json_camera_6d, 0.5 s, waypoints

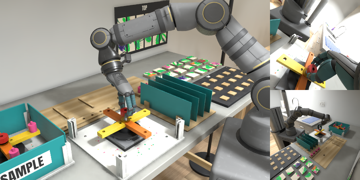R -28 60 759, 1 90 43, 50 37 -78, 24, tips 13 21 104, 21 58 105, 6 58 105. Base. Camera 478, 0 -90 -43
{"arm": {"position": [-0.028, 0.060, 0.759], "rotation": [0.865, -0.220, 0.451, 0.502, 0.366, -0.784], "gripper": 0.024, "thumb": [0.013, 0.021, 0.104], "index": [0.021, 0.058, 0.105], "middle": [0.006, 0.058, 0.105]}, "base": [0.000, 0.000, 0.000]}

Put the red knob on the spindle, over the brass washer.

{"arm": {"position": [-0.028, 0.065, 0.762], "rotation": [0.865, -0.203, 0.459, 0.502, 0.367, -0.783], "gripper": 0.010, "thumb": [0.014, 0.031, 0.102], "index": [0.019, 0.052, 0.103], "middle": [0.006, 0.053, 0.104]}, "base": [0.000, 0.000, 0.000]}
